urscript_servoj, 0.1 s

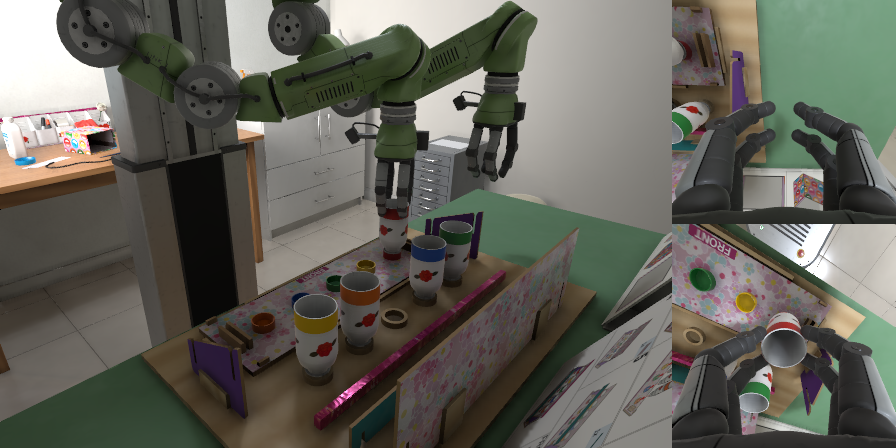R joints -48 2 43 62 130 135 58, 388 139 963, 1 1 -100, -49 87 0, 36, tips 19 -26 146, 18 26 146, -18 27 146, -18 -26 146. L joints 20 0 35 84 105 165 -5, 466 340 999, 0 0 -100, 0 100 0, 19, tips 18 18 146, 18 -17 146, -18 -18 146, -18 17 146. Torso joints 839. Base. Camera 841 -478 1257, -64 66 -40, 72 70 -1
servoj([-0.8307, 0.0303, 0.7471, 1.0865, 2.2654, 2.3524, 1.0156]) # right
rq_move(182) # right
set_thumb([0.019, -0.026, 0.146]) # right
set_index([0.018, 0.026, 0.146]) # right
set_middle([-0.018, 0.027, 0.146]) # right
set_ring([-0.018, -0.026, 0.146]) # right
servoj([0.3531, -0.0072, 0.6028, 1.4716, 1.8361, 2.8740, -0.0932]) # left
rq_move(216) # left
set_thumb([0.018, 0.018, 0.146]) # left
set_index([0.018, -0.017, 0.146]) # left
set_middle([-0.018, -0.018, 0.146]) # left
set_ring([-0.018, 0.017, 0.146]) # left
set_torso([0.839])
set_base([0.000, 0.000, 0.0000])

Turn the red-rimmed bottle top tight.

servoj([-0.8288, 0.0668, 0.6724, 1.1390, 2.2427, 2.3902, 1.4333]) # right
rq_move(211) # right
set_thumb([0.019, -0.024, 0.145]) # right
set_index([0.018, 0.023, 0.145]) # right
set_middle([-0.018, 0.023, 0.145]) # right
set_ring([-0.018, -0.022, 0.146]) # right
set_index([0.018, -0.018, 0.146]) # left
set_ring([-0.018, 0.018, 0.146]) # left
set_base([0.000, 0.000, -0.0001])
